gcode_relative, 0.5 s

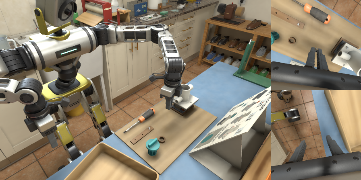R 352 -240 960, 0 0 -100, 100 -1 0, 59. L 509 233 923, 0 0 -100, -24 97 0, 8. Base. Camera 880 -318 1494, -59 55 -60, 69 73 -1

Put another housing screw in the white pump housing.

T2 G91 G1 X21.4 Y104.3 Z40.8 A-0.1 B0.2 C10.1 S0.0
